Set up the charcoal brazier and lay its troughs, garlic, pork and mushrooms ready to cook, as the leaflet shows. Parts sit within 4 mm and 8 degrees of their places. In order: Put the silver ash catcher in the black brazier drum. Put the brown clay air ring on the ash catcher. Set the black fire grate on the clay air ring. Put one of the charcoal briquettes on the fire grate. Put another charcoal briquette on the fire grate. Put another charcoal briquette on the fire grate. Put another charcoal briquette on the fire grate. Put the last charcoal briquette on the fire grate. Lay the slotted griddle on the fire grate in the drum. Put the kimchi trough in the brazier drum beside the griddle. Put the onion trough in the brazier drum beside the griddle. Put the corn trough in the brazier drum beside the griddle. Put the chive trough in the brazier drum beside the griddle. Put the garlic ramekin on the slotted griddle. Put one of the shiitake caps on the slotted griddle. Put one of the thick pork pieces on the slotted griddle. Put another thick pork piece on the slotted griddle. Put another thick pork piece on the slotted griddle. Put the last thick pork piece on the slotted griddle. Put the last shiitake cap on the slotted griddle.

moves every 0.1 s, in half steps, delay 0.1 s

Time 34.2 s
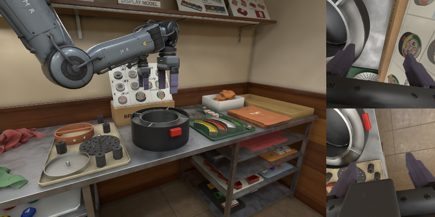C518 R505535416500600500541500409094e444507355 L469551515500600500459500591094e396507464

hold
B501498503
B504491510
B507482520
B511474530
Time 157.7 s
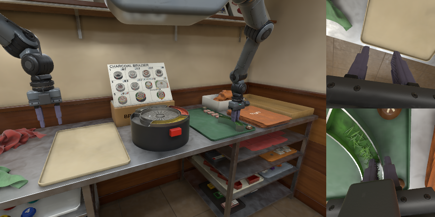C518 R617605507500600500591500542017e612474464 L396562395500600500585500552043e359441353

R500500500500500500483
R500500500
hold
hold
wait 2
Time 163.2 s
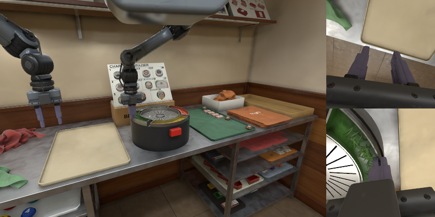C518 R461579453500600500410500456003e519470474 L397562395500600500585500552043e359441353

hold
hold
R500502500500500500511
hold
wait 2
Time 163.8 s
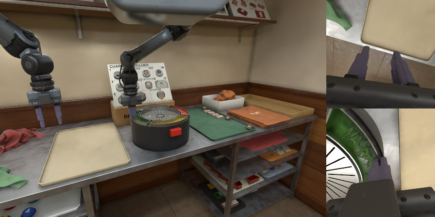C518 R461580453500600500410500456009e519471473 L396562395500600500585500552043e359441353

R500500500
hold
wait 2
R502470501
R509442504500500500540
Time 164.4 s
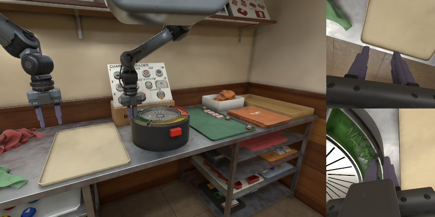C518 R461579452500600500410500456014e520469474 L396562395500600500585500552043e359441353

R539444521503506499540
R574458534503512499540
R599476543502514497538
R606488545502516497500
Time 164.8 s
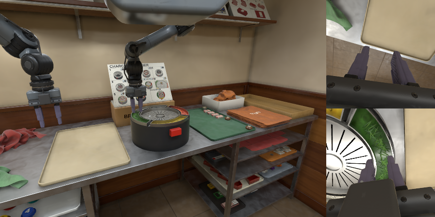C518 R472568458500600502408501461042e534463483 L396562395500600500585500552043e359441353

R610496548504520498500
R611502549505522496500e597482523
R611506549505524496500e597482516
R611506549507524497500e600486508
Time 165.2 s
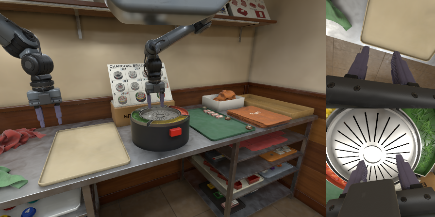C518 R497567469503600505403504476058e556459488 L397562395500600500585500552043e359441353

R613508550507524497500e604486501
R609510549506526499500e600486493
R609510549508526498500e594486487
R611512549508526498500
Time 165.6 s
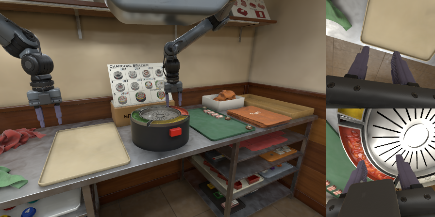C518 R521569480506599509400506496058e578456487 L396562395500600500585500552043e359441353

R611514549507528500500
R609514549507528500500e596500462
R610514548508526498500e593504456
R610516548508526498500
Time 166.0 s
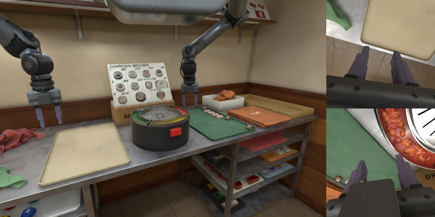C518 R546572490508599513402506517058e600456479 L397562395500600500585500552043e359441353

R610518550509526501500
R610522548509524501500
R608526547509524501500
R604528549509522501500e542510461
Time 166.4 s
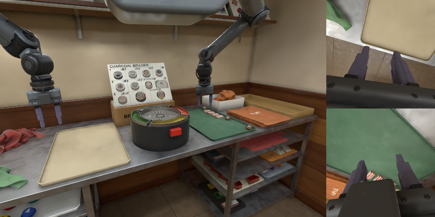C518 R567576500511598517406505534058e611455472 L397562395500600500585500552043e359441353

R602534545507520500500
R595540541506518502500
R580544535506514502500
R565544528504510501500
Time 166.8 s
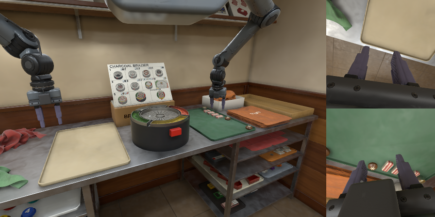C518 R590584510513597520413502549058e618458465 L397562395500600500585500552043e359441353

R544544521504508501500
R525542514504506501500
R511532505
R506522502500502500500
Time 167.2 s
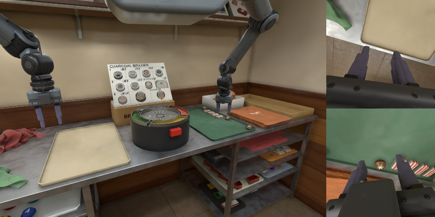C518 R601595515514597522416500555058e615465465 L396562395500600500585500552043e359441353

R502510501500502500500
hold
hold
R500500500
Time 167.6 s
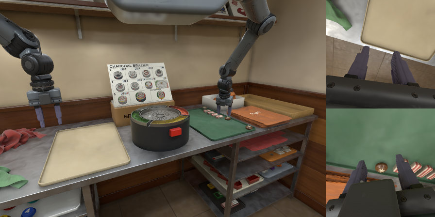C518 R601597515514596522417500555058e614466466 L396562395500600500585500552043e359441353

B501499501
B503493507
B506482518
B510469531
B515459542
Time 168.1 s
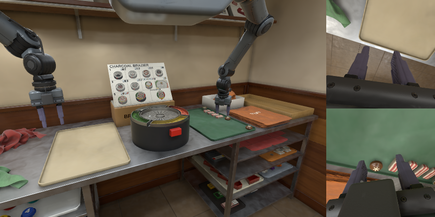C518 R600597524513597523414500551058e616466476 L402562393500600500582500557043e367441350

B519451550
B521446556
B522443559
B522444558
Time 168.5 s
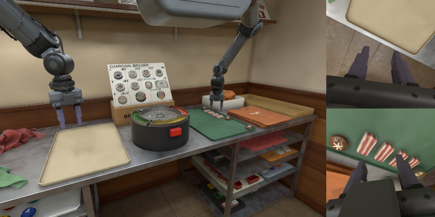C518 R597597550510596524407500538058e619466499 L419562392500600500573500568043e387441344

B520447554
B517453548
B514462540
B510473529
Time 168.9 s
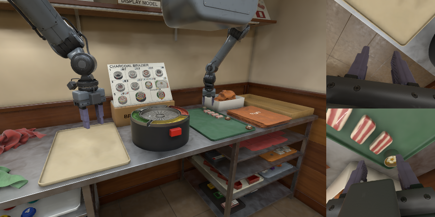C518 R587596579506596526402500521058e617466538 L440562393500600500560500580043e420441340

B506486515
hold
hold
hold
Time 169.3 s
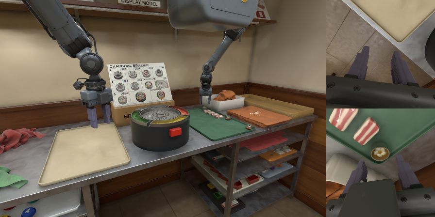C518 R585597583505597526402500519058e616466543 L443562393500600500558500581043e424441340

hold
hold
hold
R502534511487500502500
R506564520478500503500
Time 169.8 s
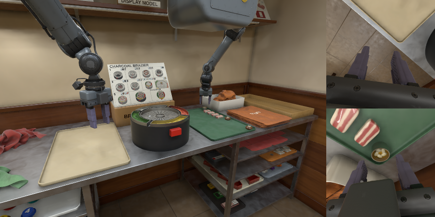C518 R585597583505596526402500519058e616466543 L443562393500600500558500581043e424441340

R500558514483500504500
R501538504492500503500
R503520501
R500506500500500500500
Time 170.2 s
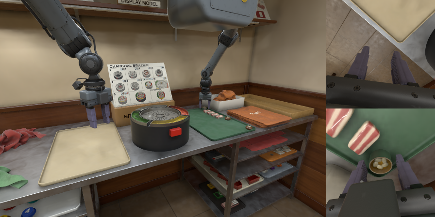C518 R586609586502599514402500519058e605477541 L443562393500600500558500581043e424441340

hold
R501500502500500500460
R501500502500500500460
R500500500500500500460
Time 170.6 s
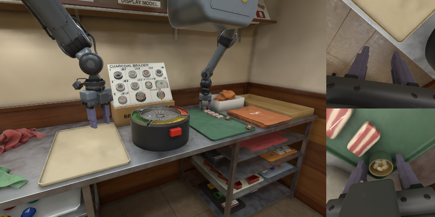C518 R586609586502599514402500519055e605477541 L443562393500600500558500581043e424441340

R500500500500500500460
R500500500500500500460
R500500500500500500490
R500500500500500500490
R500500500500500500490
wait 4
R494462492
R487426480
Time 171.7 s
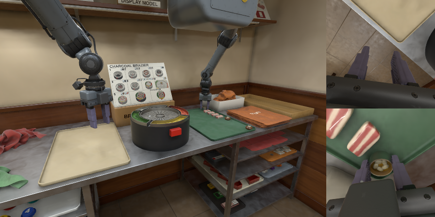C518 R585608586502599513402500519043e607474542 L443562393500600500558500581043e424441340

R471410464
R452414440
R438426423e524452508
R434438417
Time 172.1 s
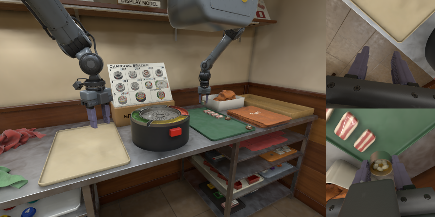C518 R578589576502599514402499519043e617461544 L443562393500600500558500581043e424441340

R429450410
R430458407
R427464407
R426468405e451506514
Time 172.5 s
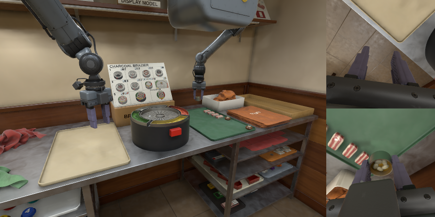C518 R564580558502599514402500519043e617459545 L443562393500600500558500581043e424441340

R425474403497500499500e435510515
R425478403
R425480403
R425484403
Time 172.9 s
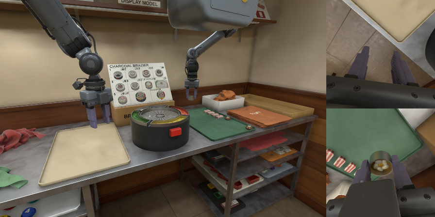C518 R546573535502599513402500519043e599463548 L443562393500600500558500581043e424441340

R425486403e397526497
R425484403e390524490
R425486403e386528478
R426488401e368506473
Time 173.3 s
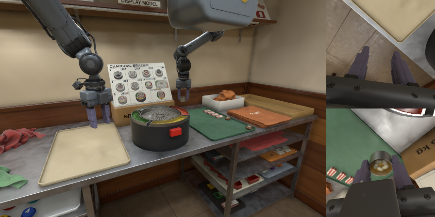C518 R531570516502599513402500519043e582467547 L443562393500600500558500581043e424441340

R424490402e353480464
R424492406e354470452
R427494407e376486439
R430498407e390490430
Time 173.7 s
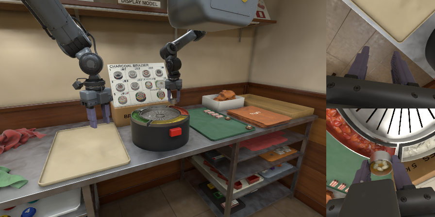C518 R512568492502599513402500519043e545465534 L443562393500600500558500581043e424441340

R437504417e410496431
R446510430e436508437
R460516445
R469520458
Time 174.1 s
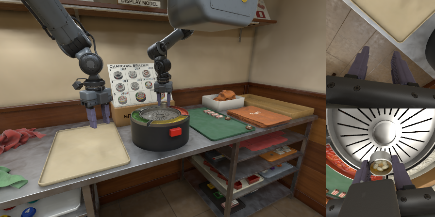C518 R499569474503599513402500519043e529466520 L443562393500600500558500581043e424441340

R482520476
R492518491
R497512499
R500508500
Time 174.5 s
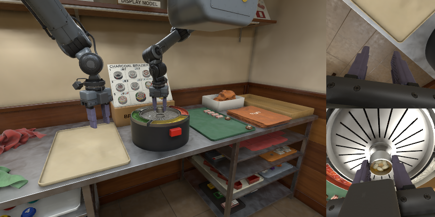C518 R496573470502599513402500519043e527469516 L443562393500600500558500581043e424441340

hold
hold
hold
R500508500
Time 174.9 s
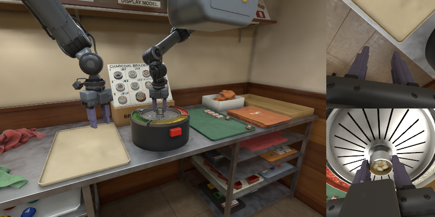C518 R496574470502599513402500519043e527470516 L443562393500600500558500581043e424441340

R500516500
R500520500
R500520500
R500514500
